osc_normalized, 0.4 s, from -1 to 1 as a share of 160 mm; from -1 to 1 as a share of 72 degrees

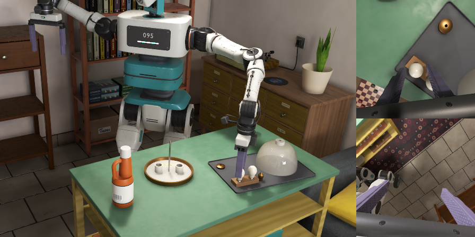R 279 -424 375, 0 0 -100, 0 -100 0, 128. L 528 494 66, 0 0 -100, -99 10 0, 53. Base. Camera 1951 534 914, -89 -19 -42, -23 97 5

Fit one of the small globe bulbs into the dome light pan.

[0.000, 0.000, 0.000, 0.000, 0.000, 0.000, -1.00, 0.000, 0.000, -0.036, 0.000, 0.000, 0.000, 0.17, 0.000, 0.000, 0.000]
